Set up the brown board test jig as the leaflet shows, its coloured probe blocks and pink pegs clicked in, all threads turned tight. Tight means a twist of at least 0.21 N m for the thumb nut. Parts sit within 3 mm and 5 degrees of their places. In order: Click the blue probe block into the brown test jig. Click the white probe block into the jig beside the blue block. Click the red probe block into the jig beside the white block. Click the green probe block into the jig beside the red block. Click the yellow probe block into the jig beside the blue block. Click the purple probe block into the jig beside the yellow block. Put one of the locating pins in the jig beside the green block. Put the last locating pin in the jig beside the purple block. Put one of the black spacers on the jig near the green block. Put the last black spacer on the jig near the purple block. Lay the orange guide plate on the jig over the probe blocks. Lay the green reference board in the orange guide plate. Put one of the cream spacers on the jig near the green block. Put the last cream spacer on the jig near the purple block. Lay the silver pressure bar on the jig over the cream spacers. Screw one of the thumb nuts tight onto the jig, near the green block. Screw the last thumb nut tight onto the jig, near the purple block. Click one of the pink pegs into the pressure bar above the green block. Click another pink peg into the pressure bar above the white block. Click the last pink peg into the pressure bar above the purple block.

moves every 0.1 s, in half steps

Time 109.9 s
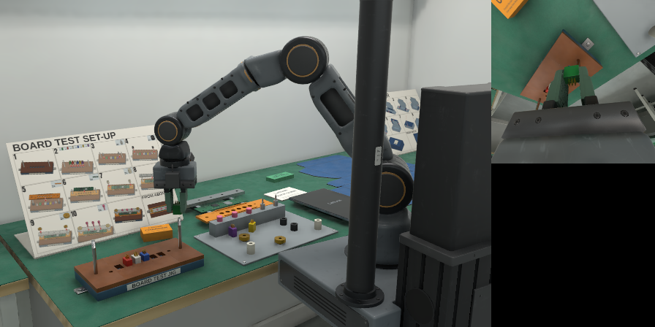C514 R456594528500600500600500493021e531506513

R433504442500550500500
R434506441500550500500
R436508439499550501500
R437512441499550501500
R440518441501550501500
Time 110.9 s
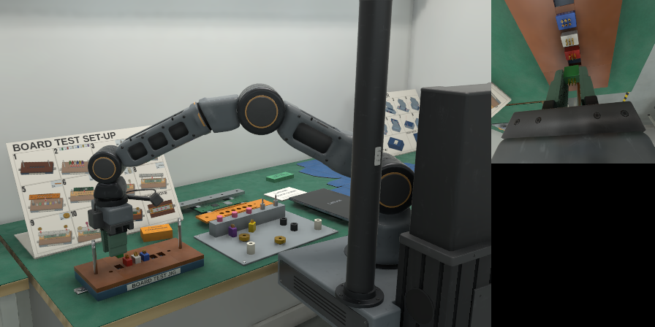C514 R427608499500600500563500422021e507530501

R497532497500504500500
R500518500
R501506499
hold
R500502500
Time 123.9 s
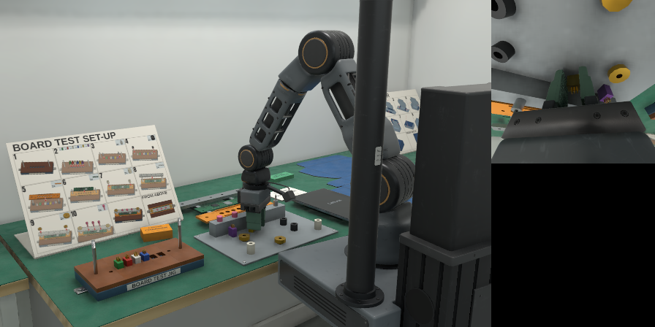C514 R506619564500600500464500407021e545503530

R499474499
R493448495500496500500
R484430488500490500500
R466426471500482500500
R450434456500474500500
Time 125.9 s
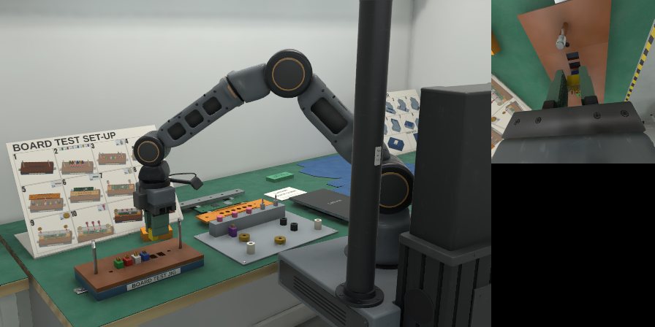C514 R448604514500600501561501421021e522512508

R492554494
R499536501500500500500
R501522501
R501510501
R500504500
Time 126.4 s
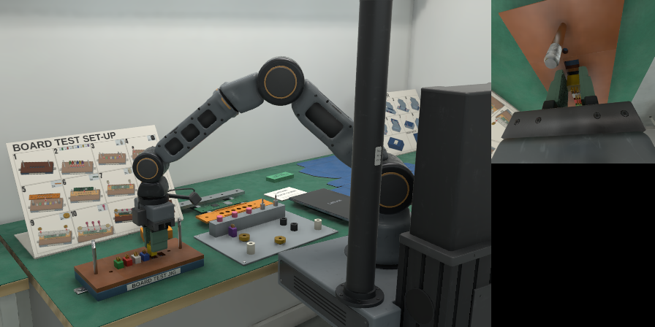C514 R447612513500600501562501421021e518516508

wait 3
R501500501
R501502501
R501506501500498500500
R503508500
R503508500
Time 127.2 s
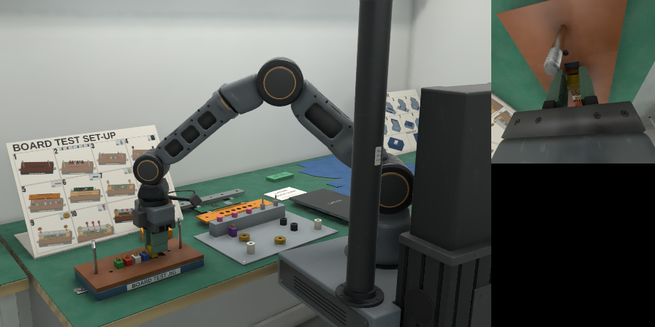C514 R447613514500600501562501422021e518516508

R500508500
R500510500
R500510500
R500510500
R500508500
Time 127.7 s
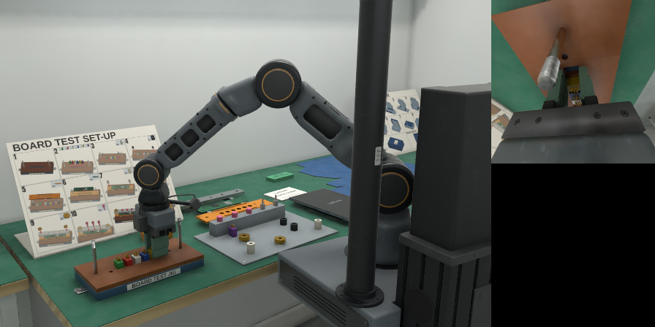C514 R447615514500600501562501422021e517517508

R500510500
R500514500
R500516500
R500520500
R500522500
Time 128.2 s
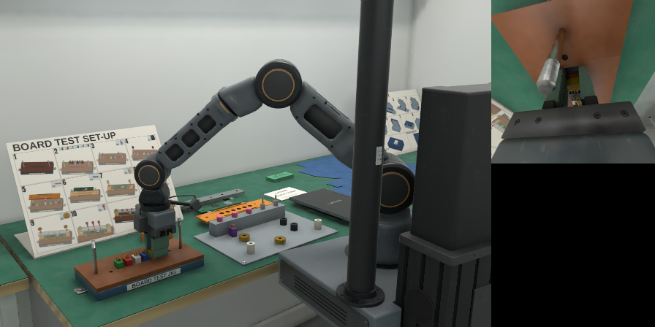C514 R447616514499600500562501422021e516517508

R497500500500500500500
R499500501
R500500500500500500500
hold
hold
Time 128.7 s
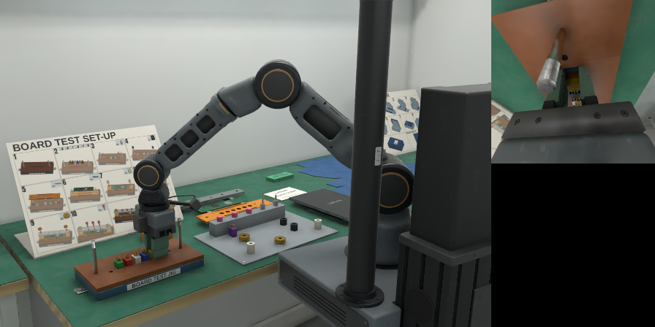C514 R447616514500600500562501422021e517517508

hold
R500498500
R500496500
hold
hold
hold
R500500500
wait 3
R500498500500500500510
R500496500500500500508
R500494500
hold
hold
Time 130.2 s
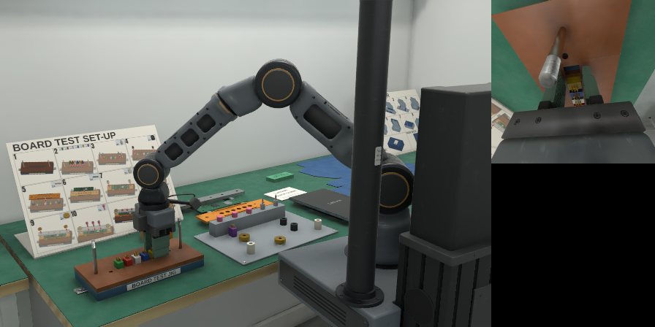C514 R447615514500600501562501422029e517517508

hold
hold
hold
R501484501
R500464503500498500500
R493454517500488500500
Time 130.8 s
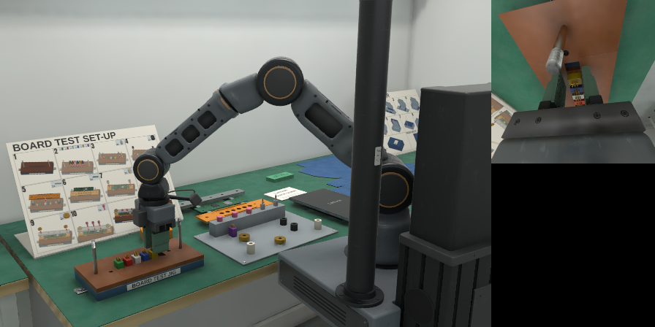C514 R447611514500600501563501422029e518516508

R488454535500476500500
R495464555500460500500
R507474566500448500500
R523482568500442500500
R534488566500440500500
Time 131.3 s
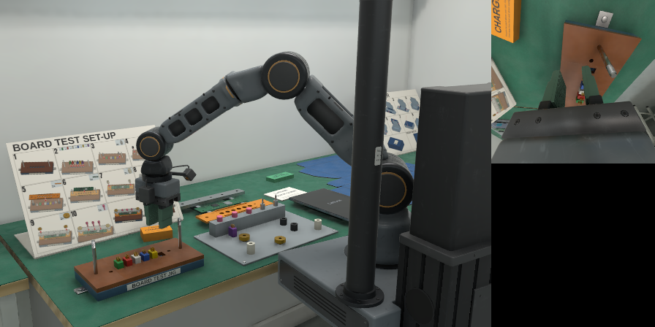C514 R448602528499600500588501453029e522513514

R543492561500440500500
R550494557500442500500
R558498553500444500500
R563500551501446499500
R567502545501448499500
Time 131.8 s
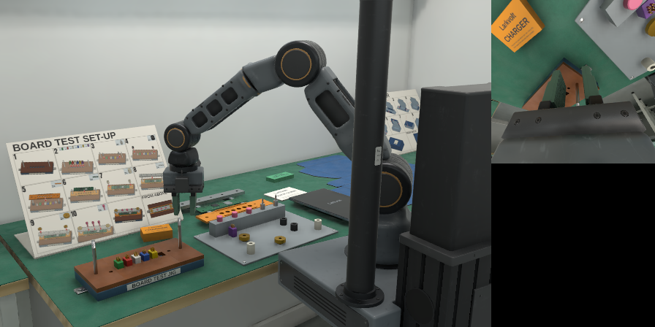C514 R463601544499600500600501505029e531507519

R571506541500448500500
R573510537500452500500
R577516533501454499500
R576524526501460499500
R573530519500468500500
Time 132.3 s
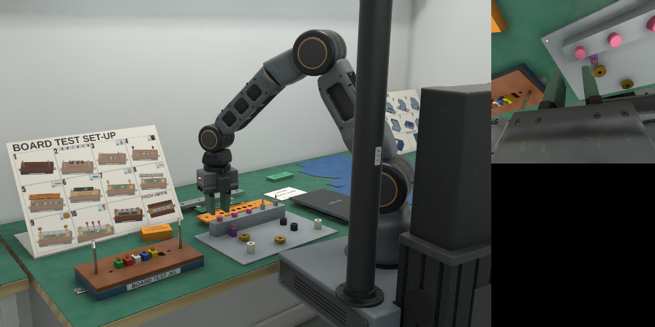C514 R483605554499600500588500548029e541502522

R555534510500478500500
R534534505501488499500
R513524502
R503512500
R501506499500500500500
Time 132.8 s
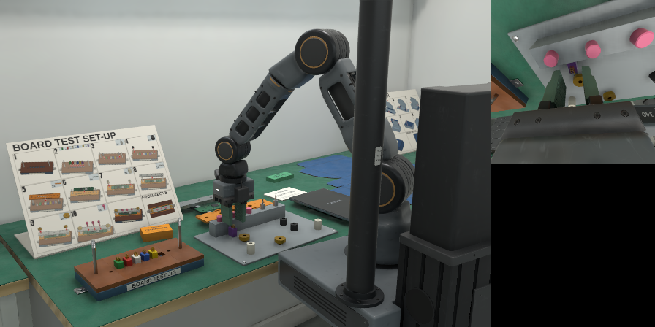C514 R491612555500600501582500557029e542502524

R500502500
hold
hold
R500512500
R500526500499500499500
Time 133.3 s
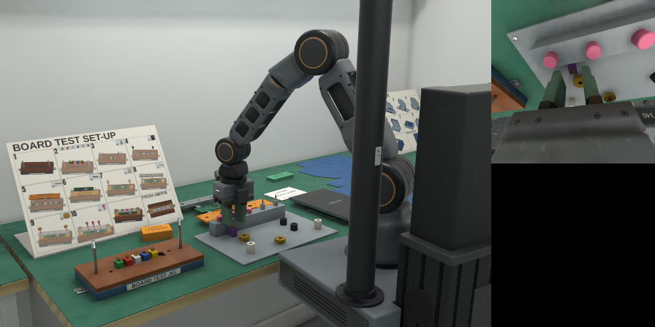C514 R491613555499600501582500557029e541502524

R500528500
R500522500
R501516499
R500510500
R500504500
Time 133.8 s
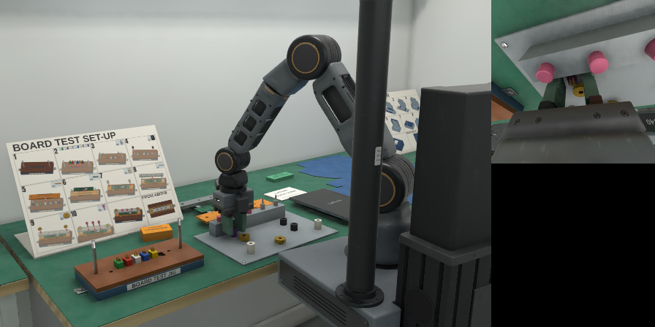C514 R491619555500600500582500557029e538505526

hold
R500500500
R500500500500500500471
hold
hold
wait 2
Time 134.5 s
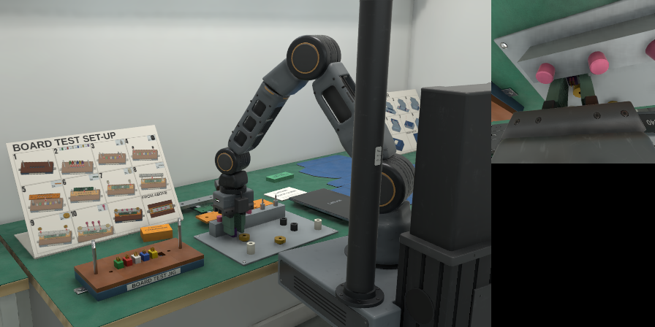C514 R491619555500600500582500557017e538505526

hold
hold
hold
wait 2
R500490500
R497478497
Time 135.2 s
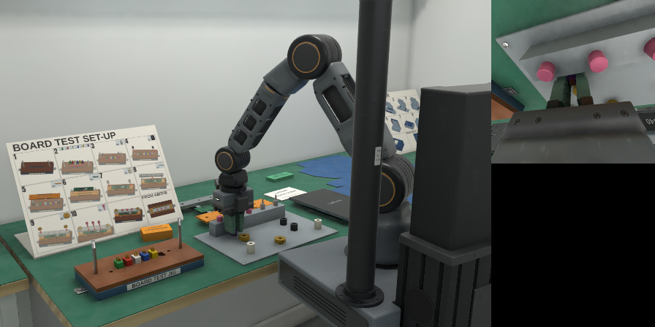C514 R491618555500600500582500557013e538505526

R490478482
R479486468
R477498462
R478510466
R487512479
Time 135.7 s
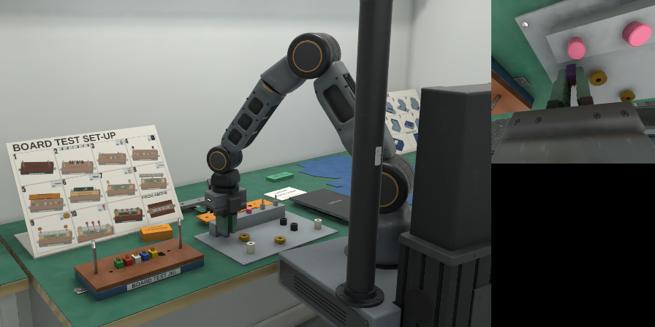C514 R486617547500600500582500557013e537504522

R495506491
hold
R500502500
hold
hold
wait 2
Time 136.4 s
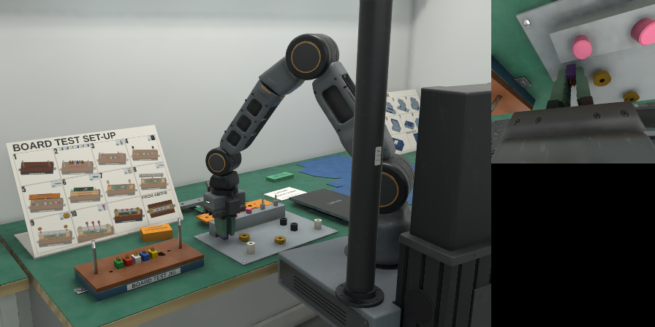C514 R486617546500600500582500557013e536504522

R501504501
R501506501
R500506500
R500506500
R500506500
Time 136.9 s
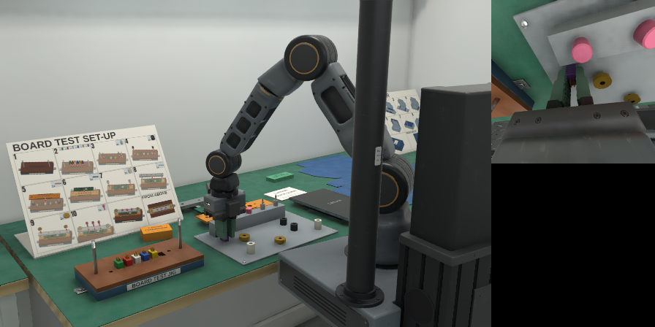C514 R486619547500600500582500557013e535505522

R500504500
R500502500
hold
hold
R500500500500500500510
R500500500500500500508
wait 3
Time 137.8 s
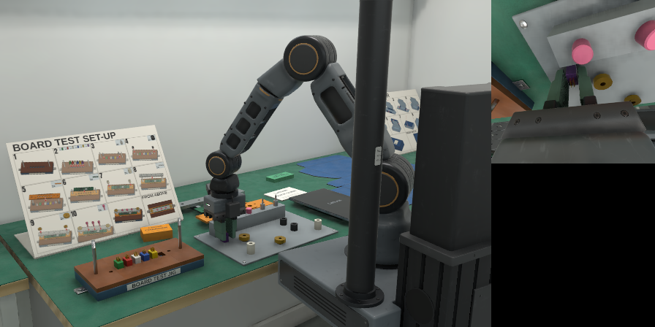C514 R486619546500600500582500557021e535505523

hold
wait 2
R500478500
R501458501500496500500
R501448501500482500500
R500452503500464500500
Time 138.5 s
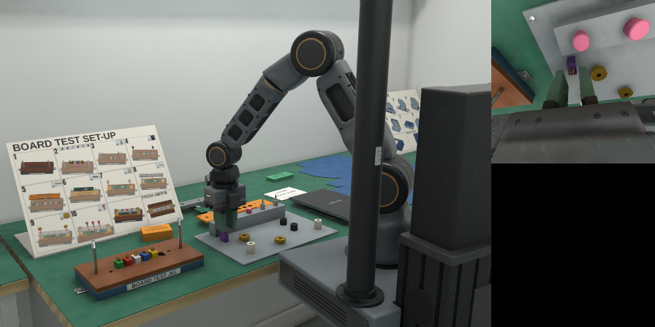C514 R486612547500600500578500562021e539502520

R500468503500442500500
R501488504500424500508
R501500504500416500500
R501506504500416500500
R501510504500416500500
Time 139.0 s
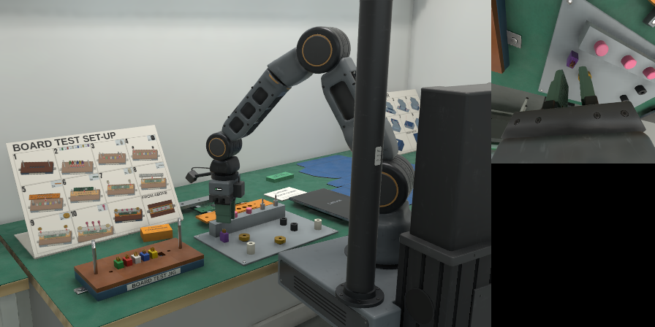C514 R486608548500600500521500598021e542501520

R501510504500416500500
R501510504500418500500
R503512503500426500500
R501512504500442500500
R501508501500460500500
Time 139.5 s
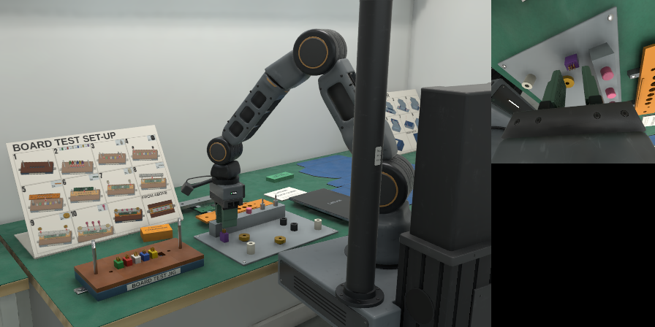C514 R487611549500600500453500588029e540502521

R501504501500476500500
R500504500500490500500
hold
R500500500
hold
hold
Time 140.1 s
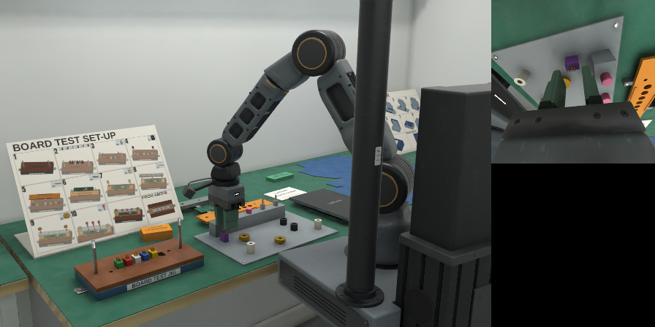C514 R487612549500600500443500582029e540502521

R500514500
R500526500
R500530500
R500524500
R500516500
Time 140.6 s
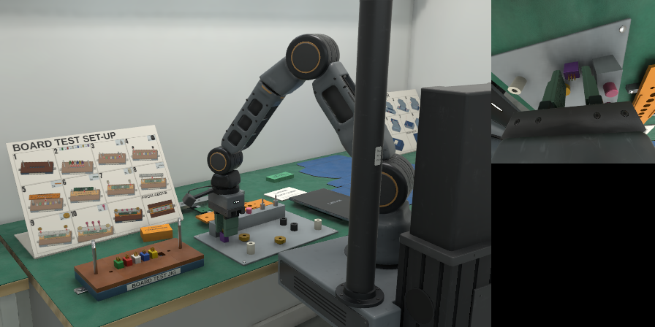C514 R487618549500600500443500582029e536505523

R500510500
hold
hold
R500500500501500501481
hold
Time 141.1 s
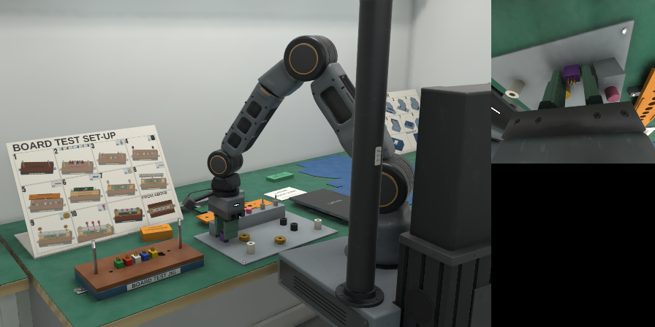C514 R487619549500600501443499582029e536505523

hold
hold
R500502500
hold
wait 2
R500490500
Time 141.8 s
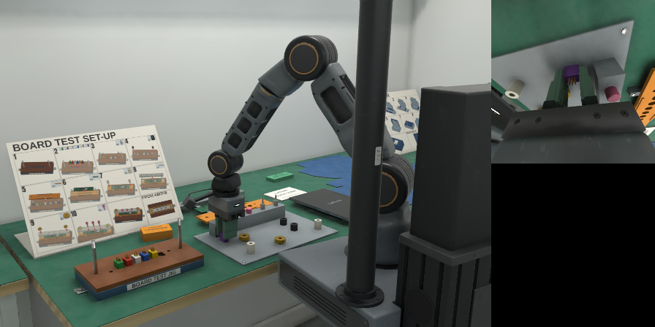C514 R487619549499600501443499582021e536505523

R499474499
R489454488
R474440477499498499500
R458434465
R449434454499498501500
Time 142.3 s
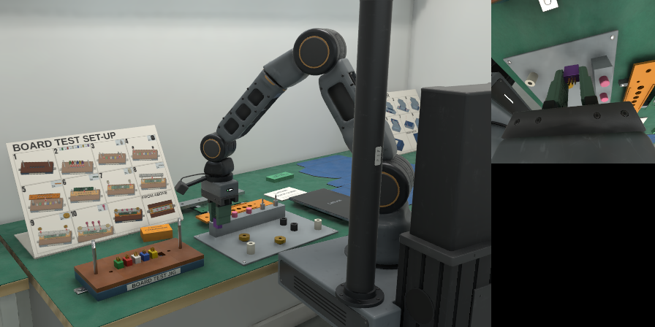C514 R481606544500600501442499582021e540501518

R445436450499496501500
R444438448500496500500
R440444444
R436450442500498500500
R436466442499496501500
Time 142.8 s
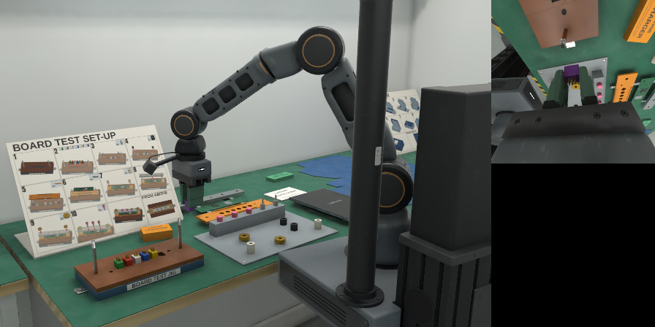C514 R465590529500600501440499580021e538501512

R437486444499496501500
R445520450
R458552462500498500500
R473574476
R484582488499498501500
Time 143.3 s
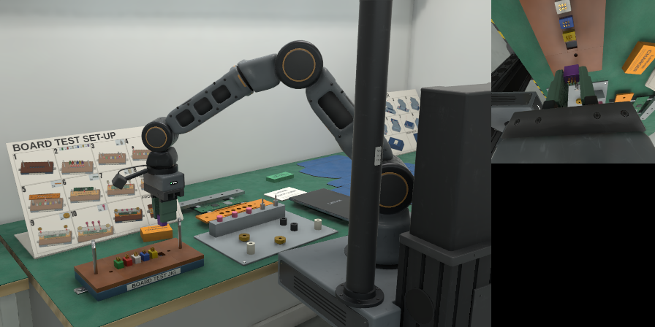C514 R452598517500600501438499579021e526508509

R493570495
R499552499
R500534500
R500522500
R501512501
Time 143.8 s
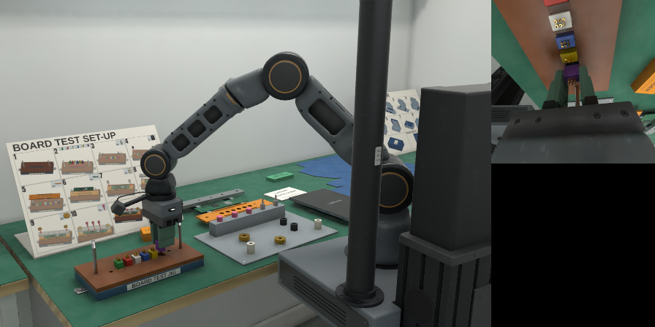C514 R451611516499600500438500578021e521513509

R501506501
R500502500
hold
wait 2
R501502501
R501504501
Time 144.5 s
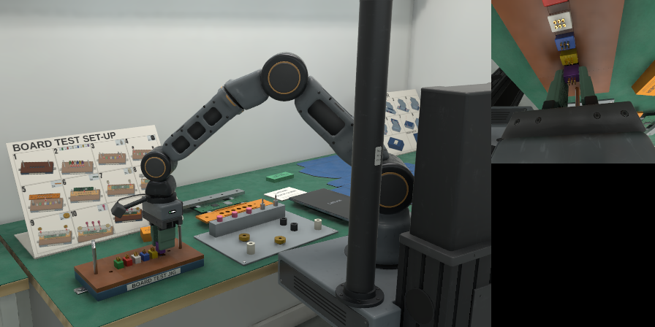C514 R451612516499600500438499578021e520514509

R500506500
R500508500
R500508500
R501510499
R501510499
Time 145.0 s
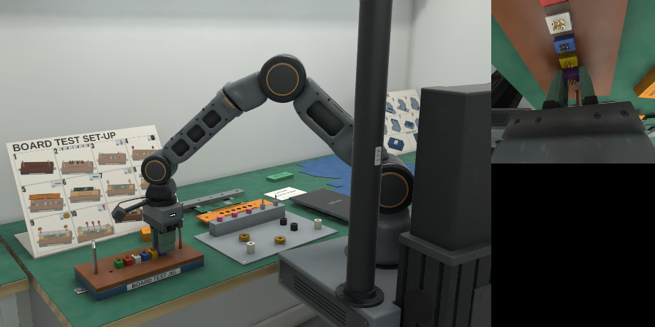C514 R451614516499600500438500578021e519515509

R500510500
R500508500
R500508500
R501512501
R501516501
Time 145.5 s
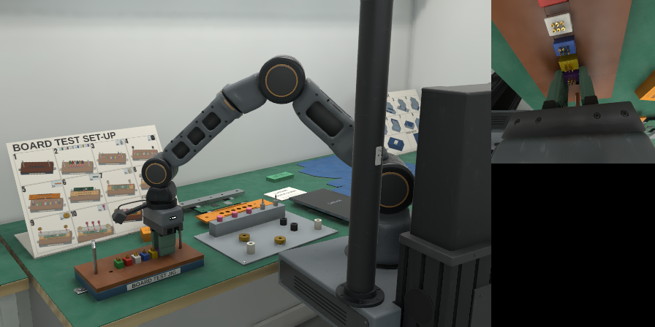C514 R451615516499600500438499578021e519515509

R501518501
R501522501
R501522501
R500500500
hold
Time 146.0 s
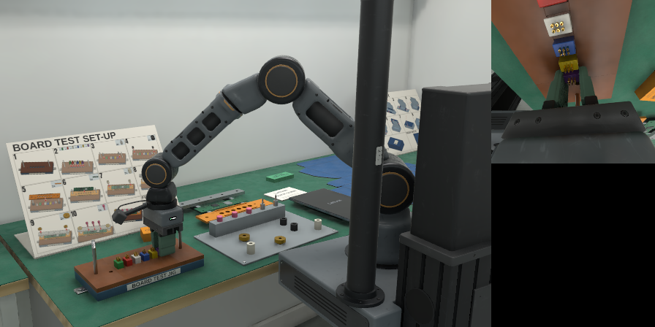C514 R451616516499600500438499578021e519515509

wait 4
R501498501
R501496501
hold
hold
hold
R500500500
hold
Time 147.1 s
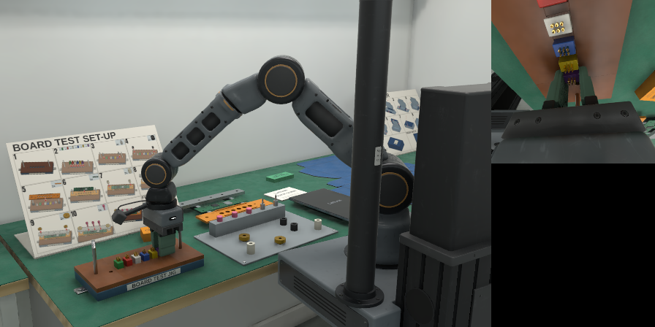C514 R451616516499600500438499578021e519515509

hold
hold
R501498501500500500510
R501496501500500500508
hold
hold
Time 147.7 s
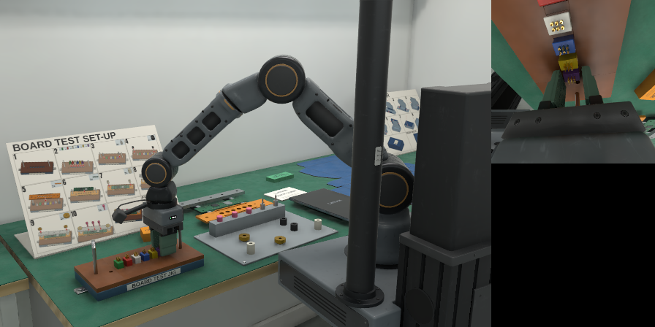C514 R451615517499600500438499578029e519515509

R500498500
hold
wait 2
R500482500
R500462500
R503436503
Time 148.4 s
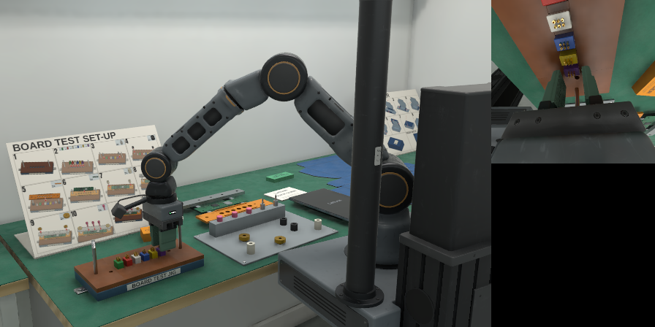C514 R451611516499600500438499578029e521513509

R508418506
R520410520500498500500
R530414534500496500500
R545434551499494499500
R557456564499492499490
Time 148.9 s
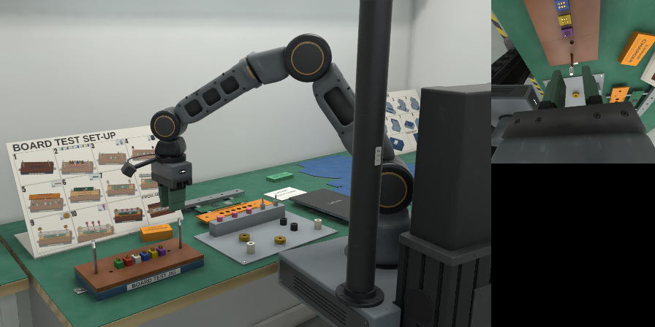C514 R458589524499600500436499577029e534504511

R566478572500492500500
R569492575501492499500
R569504578501490499500
R568512576501490499500
R569516575501492499500
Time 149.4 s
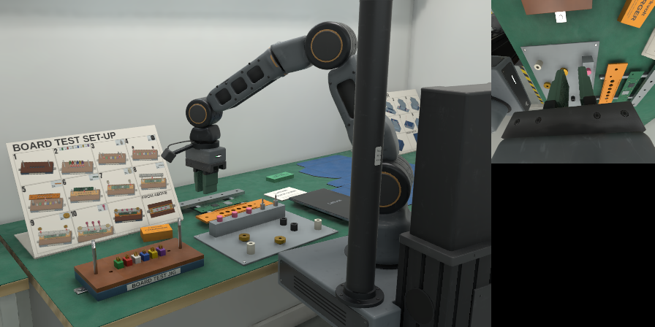C514 R477587545499600500429500571019e546498515

R569520575500492500500
R569524575500492500500
R568526574501492499500
R565528573501490499500
R565532573501490499500
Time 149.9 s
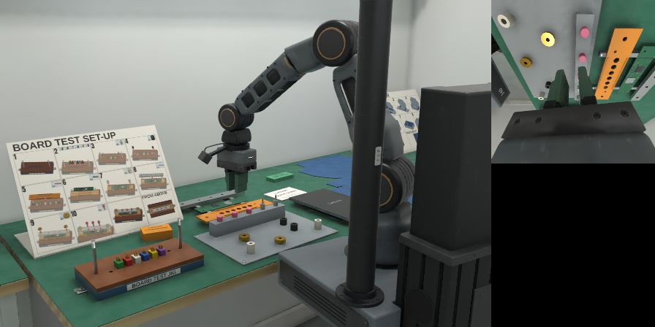C514 R495593565499600500424500565019e551498521

R564534572501492499500
R560532565501494499500
R546530552500494500500
R532526536
R516518518501498499500
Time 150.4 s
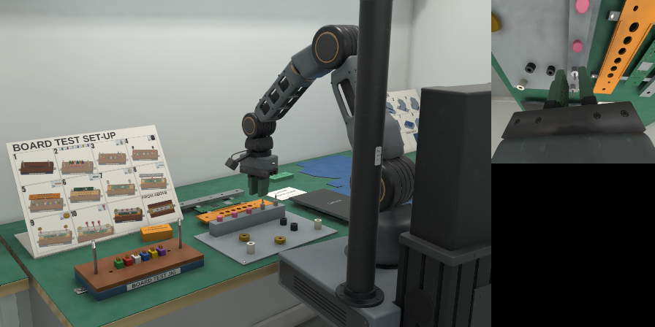C514 R509602580500600499420500560019e552500530

R504510504
hold
hold
hold
R500510500501500501500
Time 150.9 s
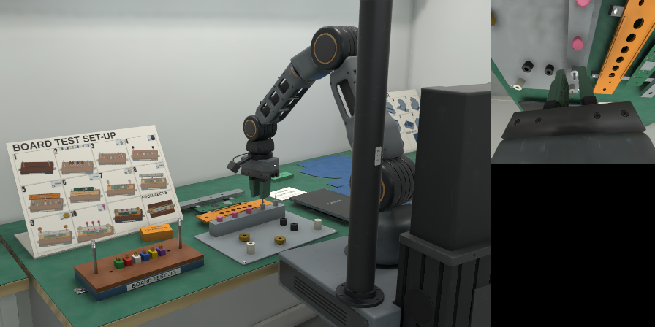C514 R510603581500600500420500560019e552500530

R500520500
R500522500
R500520500
R500514500
R501508501
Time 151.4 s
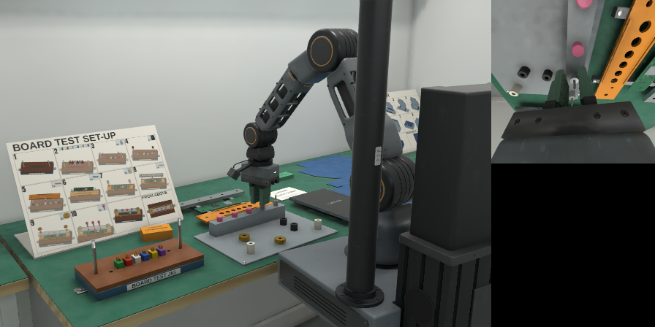C514 R509608581500600501420499559019e550502533

hold
R500500500
R500500500500502500481
hold
R500500500500500500500
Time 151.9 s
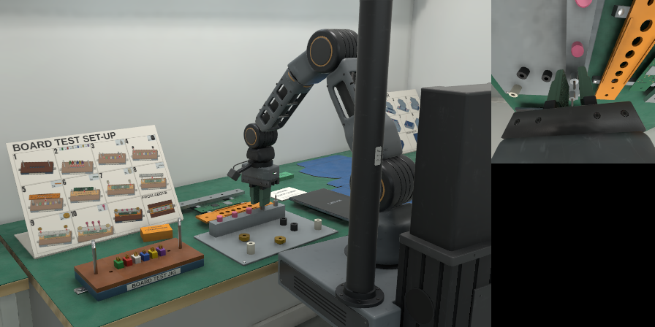C514 R510608581500600501420499560019e550502533

hold
hold
hold
hold
hold
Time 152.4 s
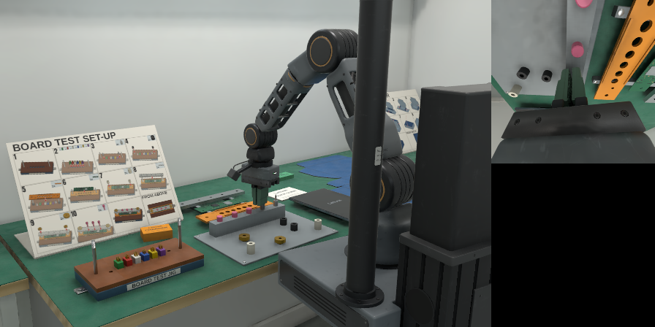C514 R509608581500600501420499560003e550502533

hold
hold
R500496500
R500490500
R500484500
R496480498
